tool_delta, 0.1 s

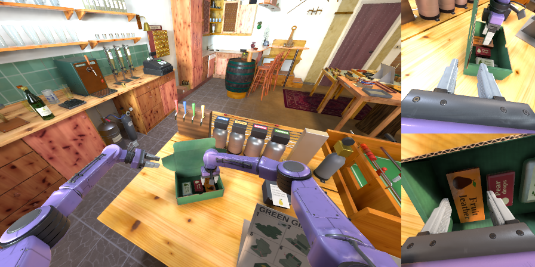R 51 717 441, -1 100 0, -98 -1 -20, 67. L -237 580 471, 86 49 17, 19 0 -98, 38. Base. Camera 766, 0 63 78, 100 0 0

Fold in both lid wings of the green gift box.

R501495435502499496500 L501502499500500500500 B500500500
